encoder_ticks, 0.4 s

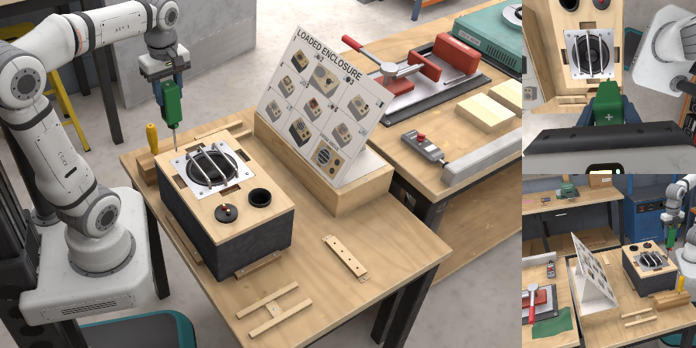R joints -44 -16 118 0 78 111, 275 207 379, 0 0 -100, -92 -39 0, 42. Torso joints 478. Base. Camera 249 -859 1143, 17 69 -70, 98 -22 2
1549,1871,3388,2048,2932,3310,42,478,0,0,2048

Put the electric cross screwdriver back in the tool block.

1454,1998,3304,2049,2889,3418,29,479,0,0,2048
